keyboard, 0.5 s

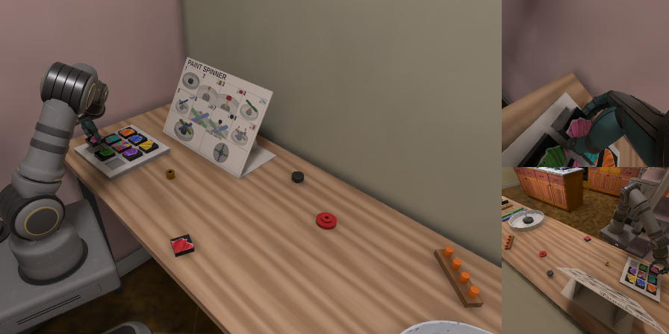R -503 654 1028, 9 100 0, -72 6 69, 44, tips 13 10 104, 18 66 105, 4 67 105. Base. Camera 1556, 1 60 80, 100 -2 0

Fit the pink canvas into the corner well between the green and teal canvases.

> a4 f6 w1 x15
